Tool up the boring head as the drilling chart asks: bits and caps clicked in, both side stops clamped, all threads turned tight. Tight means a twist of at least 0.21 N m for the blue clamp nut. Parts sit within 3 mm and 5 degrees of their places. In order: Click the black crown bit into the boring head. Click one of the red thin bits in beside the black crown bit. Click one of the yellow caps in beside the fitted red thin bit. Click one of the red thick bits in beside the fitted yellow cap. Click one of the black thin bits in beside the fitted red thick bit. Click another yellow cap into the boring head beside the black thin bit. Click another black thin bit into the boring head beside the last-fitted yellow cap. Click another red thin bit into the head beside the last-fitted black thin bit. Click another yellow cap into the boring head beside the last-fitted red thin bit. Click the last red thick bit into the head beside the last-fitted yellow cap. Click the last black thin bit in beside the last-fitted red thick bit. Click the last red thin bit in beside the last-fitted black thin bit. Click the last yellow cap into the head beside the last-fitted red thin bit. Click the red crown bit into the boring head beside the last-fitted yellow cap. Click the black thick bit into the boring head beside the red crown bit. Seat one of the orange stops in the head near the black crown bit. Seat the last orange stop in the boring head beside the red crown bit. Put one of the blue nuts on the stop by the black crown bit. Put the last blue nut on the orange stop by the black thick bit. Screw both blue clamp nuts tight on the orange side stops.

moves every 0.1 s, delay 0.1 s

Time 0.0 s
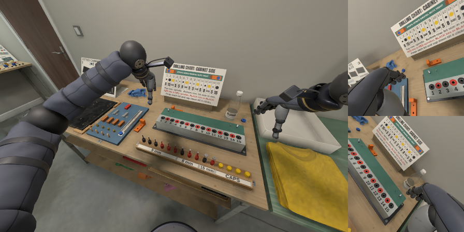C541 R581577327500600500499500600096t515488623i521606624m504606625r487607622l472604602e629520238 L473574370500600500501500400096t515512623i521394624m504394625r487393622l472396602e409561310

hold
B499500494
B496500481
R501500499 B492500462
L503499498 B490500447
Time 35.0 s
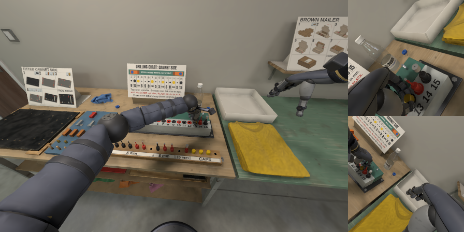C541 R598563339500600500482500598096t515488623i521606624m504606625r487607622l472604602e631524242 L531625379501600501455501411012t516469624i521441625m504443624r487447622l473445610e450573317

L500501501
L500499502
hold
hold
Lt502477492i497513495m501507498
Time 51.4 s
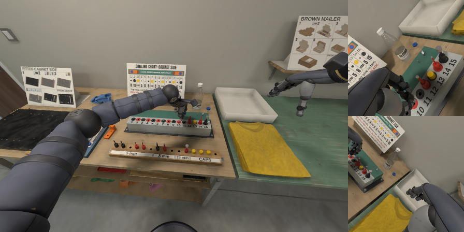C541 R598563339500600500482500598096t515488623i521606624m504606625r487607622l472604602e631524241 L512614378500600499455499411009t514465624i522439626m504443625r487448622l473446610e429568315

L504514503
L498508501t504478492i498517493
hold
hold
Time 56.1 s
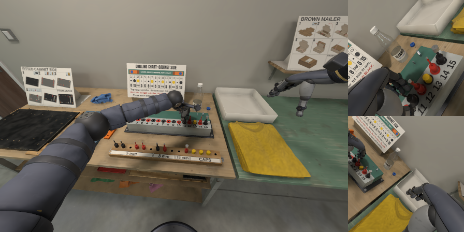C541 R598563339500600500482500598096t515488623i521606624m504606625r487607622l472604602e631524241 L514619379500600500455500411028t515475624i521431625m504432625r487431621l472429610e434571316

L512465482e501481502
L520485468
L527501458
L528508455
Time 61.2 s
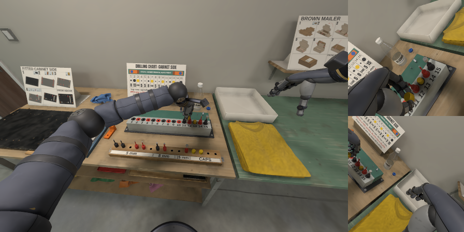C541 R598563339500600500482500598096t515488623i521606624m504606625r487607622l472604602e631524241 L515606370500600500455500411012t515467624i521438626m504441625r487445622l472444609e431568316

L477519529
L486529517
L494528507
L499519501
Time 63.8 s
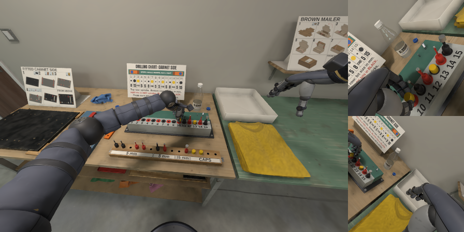C541 R598564339500600500482500598096t515488623i521606624m504606625r487607622l472604602e631524241 L507621380500600500455500411012t515467624i521438626m504441625r487445622l472444609e428575314

L500506500t503473489i499520492m501508496
L500511500t503471488i499521492m501509496
L500514500
L500514500i500522491
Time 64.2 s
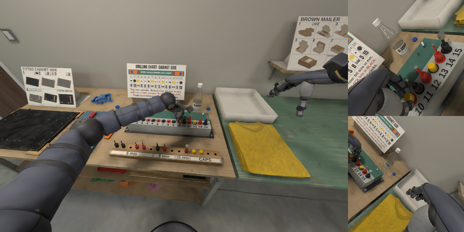C541 R598564339500600500482500598096t515488623i521606624m504606625r487607622l472604602e631524241 L507624380500600500455500411012t515467624i520438626m504441625r487445622l472444609e428576314

L501512500
L501513500
Lt504469487i500520492m501507497
Lt504468486i500518493
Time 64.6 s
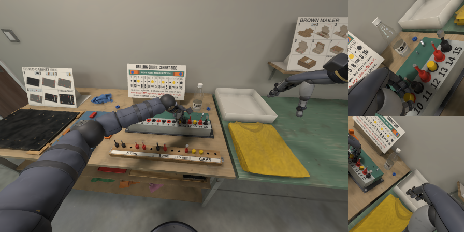C541 R598563339500600500482500598096t515488623i521606624m504606625r487607622l472604602e631525242 L507625381501600501455502411012t514468624i520440625m504442624r487445622l472444609e428578315

L501508500
L501504500e501496502
L502502501e500496501
L502500500
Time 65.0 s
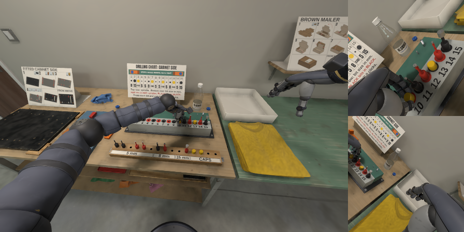C541 R598563339500600500482500598096t515488623i521606624m504606625r487607622l472604602e631524241 L507625380500600501455501411012t515467624i521439625m504442625r487445622l472444609e428577314

L502499500
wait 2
Lt503475490i499514495m500506497
Lt501491498i500505499m500502499
Lt500501500i500499500m500499500r500499500l500499500
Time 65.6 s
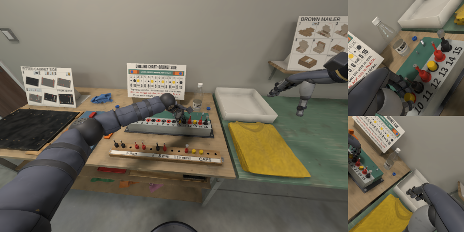C541 R598563339500600500482500598096t515488623i521606624m504606625r487607622l472604602e631524241 L507624380500600500455500411012t515468624i522439626m504441625r487445622l472444609e428576314

Lt500502500i500498500m500498500r500497500l500497500
Lt500502500i500497500m500496500r500496500l500496500
Lt501503500i500495500m500496500r500495500l500495500
Lt501506499i500494500m500493500r500491500l500489500
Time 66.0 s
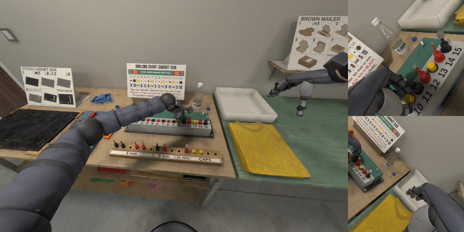C541 R598563339500600500482500598096t515488623i521606624m504606625r487607622l472604602e631524241 L507624380500600500455500411019t514472625i522437626m504438625r487442621l472441609e428576314

Lt501505499r500490500
Lt500502500i499498500l500492500
hold
hold
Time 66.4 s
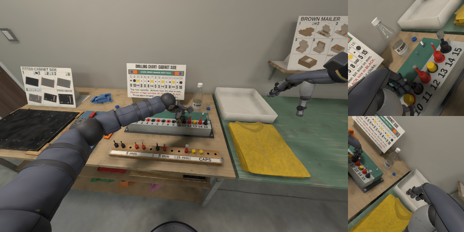C541 R598563339500600500482500598096t515488623i521606624m504606625r487607622l472604602e631524241 L507624380500600500455500411029t515476624i521432626m504432625r487432621l472430609e428576314

Lt500499500
L499498500
L497486499
L492476496
L475480488
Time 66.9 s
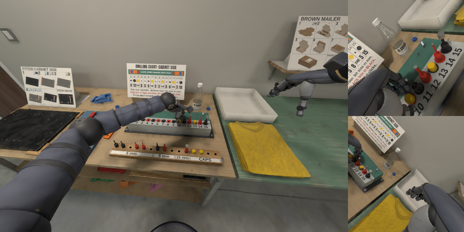C541 R598563339500600500482500598096t515488623i521606624m504606625r487607622l472604602e631524241 L506622380500600500455500411028t515475624i521432626m504432625r487432622l472429609e427575314

L458492480
L449499477e449501482
L447501476e449499478
L448501475e450498474
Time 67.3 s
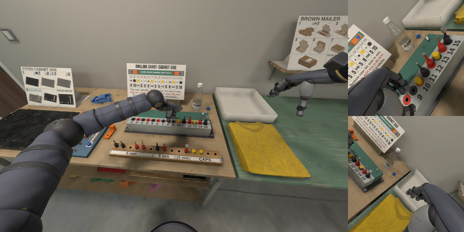C541 R598563339500600500482500598096t515488623i521606624m504606625r487607622l472604602e631524241 L492617373500600501455501411028t515475624i521432626m504432625r487431622l472429609e411574309

L449501475e453498471
L449501475l501500500e456498468
L448501475e457496464
L448501476e460494462
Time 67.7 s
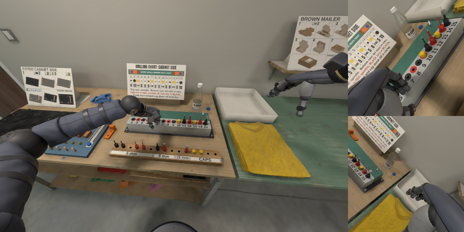C541 R598564339500600500482500598096t515488623i521606624m504606625r487607622l472604602e631524241 L470617363500600501455501411028t515475624i521432626m504432625r487431622l472429609e390573297

L449500476e463494459
L450500476e466491457
L450501476
L451508477
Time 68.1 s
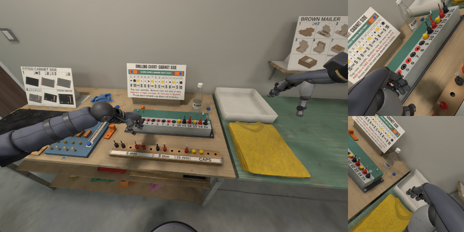C541 R598563339500600500482500598096t515488623i521606624m504606625r487607622l472604602e631524241 L448617352500600501455501411028t515475624i521432626m504432625r487431622l473429609e374570279

L456516479
L472529487
L489539495
L498538499
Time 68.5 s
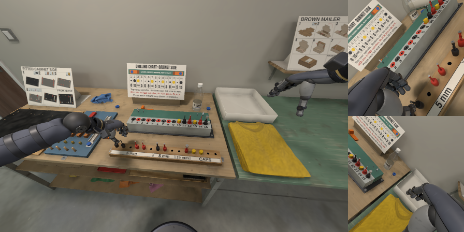C541 R598563339500600500482500598096t515488623i521606624m504606625r487607622l472604602e631524241 L431624344500600501455501411028t515475624i521432626m504432625r487431622l473429609e366568263

L501528500
L500515500
hold
hold
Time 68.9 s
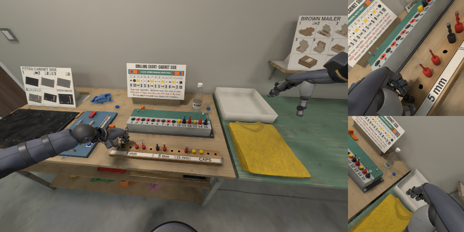C541 R598563339500600500482500598096t515488623i521606624m504606625r487607622l472604602e631524241 L430636343500600500455500411028t515475624i521432626m504432625r487431622l473429609e367571263

hold
Lt500496500i500505500m500504500r500504500l500504500
Lt500495500i500506500r500505500l500505500
Lt500495500i500507500m500504500r500505500
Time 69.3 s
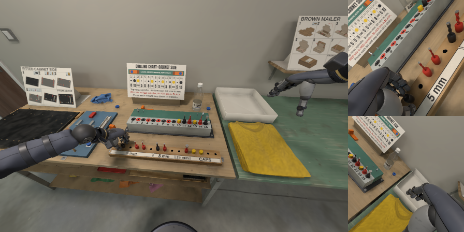C541 R598563339500600500482500598096t515488623i521606624m504606625r487607622l472604602e631524241 L430636344500600500455500411024t515473624i521434626m504434625r487433622l473431609e367571263

Lt500495500i500507500m500505500r500505500l500504500
Lt500496500i500507500r500505500l500504500
Lt499500500i500503499m500505500r500505500l500504500
Li500501499m500505500r500505500l500504500
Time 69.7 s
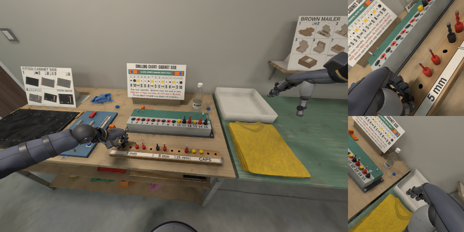C541 R598563339500600500482500598096t515488623i521606624m504606625r487607622l472604602e631524241 L430636344500600500455500411015t515470625i521440626m504439625r487439622l473436609e367571263

Lt500500499m500505500r500505500l500504500
Lm500505500r500505500l500504500
Lt501493498i500503499m500500499l500505500
Lt501484496i500508497m500502498
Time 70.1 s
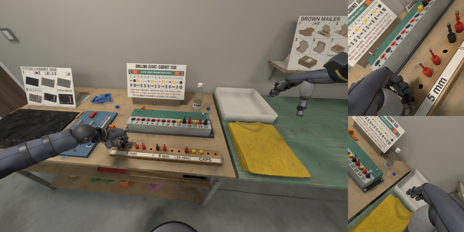C541 R598563339500600500482500598096t515488623i521606624m504606625r487607622l472604602e631524241 L430636344500600500455500411014t515471624i521440626m504444626r487445622l472441609e367571263

Lt502477493i499511496m500504497
L500497500t502480494
L500486500t502485496i499510497
L500472501
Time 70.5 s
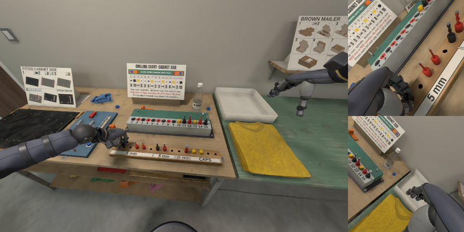C541 R598563339500600500482500598096t515488623i521606624m504606625r487607622l472604602e631524241 L430636344500600500455500411010t515467624i521440625m504443625r487447622l472445609e367571263

L502460501
L506456503
L521465511t501485495i499512496e508494521
L536479519t501483494i499513495e517501537
